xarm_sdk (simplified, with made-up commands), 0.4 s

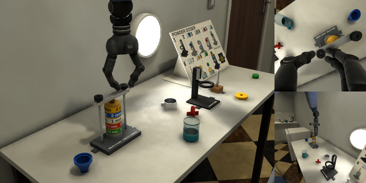R 759 -34 207, 0 0 -100, 42 91 0, 30, tips 0 -27 176, 15 26 178, -15 26 178. Base. Camera -2 564 604, 69 -60 -41, -66 -75 -2
arm.set_servo_cartesian([759.1, -34.3, 206.5, 179.9, -0.2, 155.3])
arm.set_gripper_position(167)
arm.move_thumb(0.0, -26.6, 175.9)
arm.move_index(15.2, 25.8, 177.9)
arm.move_middle(-15.2, 25.7, 177.6)
base.move(0.0, 0.0, 0.0)

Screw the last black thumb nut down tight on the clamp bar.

arm.set_servo_cartesian([761.2, -34.4, 207.2, 179.8, -0.1, 200.5])
arm.set_gripper_position(168)
arm.move_thumb(0.0, -26.8, 176.0)
arm.move_index(15.2, 25.9, 177.9)
arm.move_middle(-15.2, 25.4, 177.5)
